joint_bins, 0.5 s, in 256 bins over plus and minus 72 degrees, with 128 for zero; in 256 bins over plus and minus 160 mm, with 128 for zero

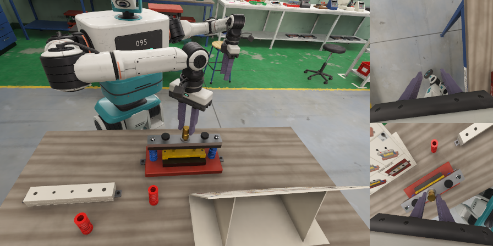R joints 103 16 -93 87 -77 91 147, 462 -33 185, 0 0 -100, -97 -24 0, 32. L joints 126 102 -106 130 -82 109 -95, 270 420 179, 0 0 -100, 81 -58 0, 60. Torso joints 391. Base. Camera 804 -397 643, -53 54 -66, 67 74 7

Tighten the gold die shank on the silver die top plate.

123 128 134 128 123 132 27 64 128 128 128 128 128 128 128 120 128 128 128 128
